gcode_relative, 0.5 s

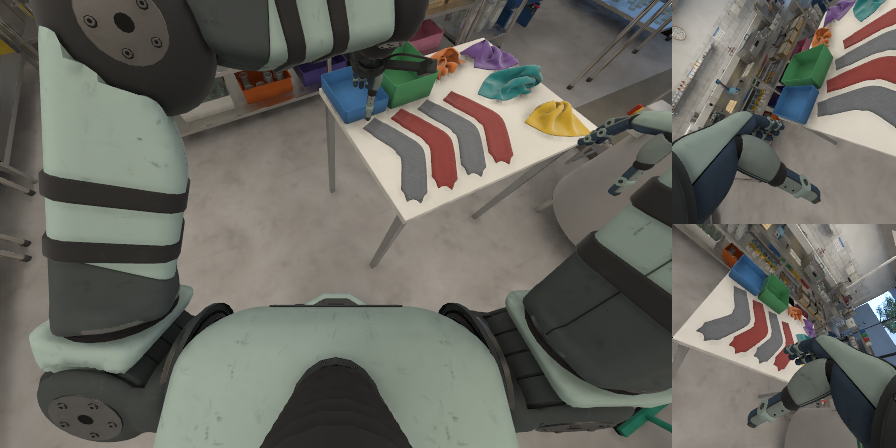R 349 -433 1157, 0 0 -100, 100 0 0, 81, tips 13 -10 103, 18 89 104, 3 90 105, -11 90 102. L 556 -68 1115, 0 0 -100, -100 0 0, 81, tips 13 10 103, 18 -89 104, 3 -89 105, -11 -90 102. Base. Head 0 66. Camera 112 -2 1450, 40 0 -91, 0 -100 0

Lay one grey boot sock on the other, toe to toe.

T1 G91 G1 X1.0 Y1.1 Z0.1
T2 G91 G1 X1.0 Y1.1 Z-0.4
M100 (base) 41.6 44.1 -6.7
